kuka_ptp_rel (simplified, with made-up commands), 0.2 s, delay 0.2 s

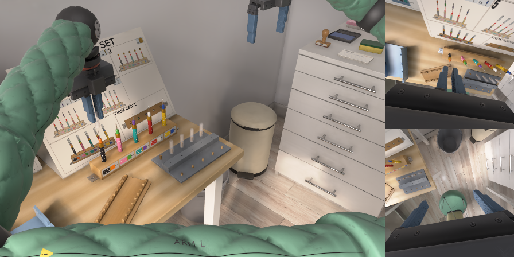R joints 93 34 -62 113 -75 116 -97, 637 -80 308, 0 0 -100, 0 -100 0, 110. L joints 107 60 -96 103 100 -96 50, 756 382 180, 0 0 -100, 11 -99 0, 11. Torso joints 442. Camera 108 635 620, 61 -53 -59, -65 -76 1

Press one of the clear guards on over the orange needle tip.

L: GRIP(0.0)
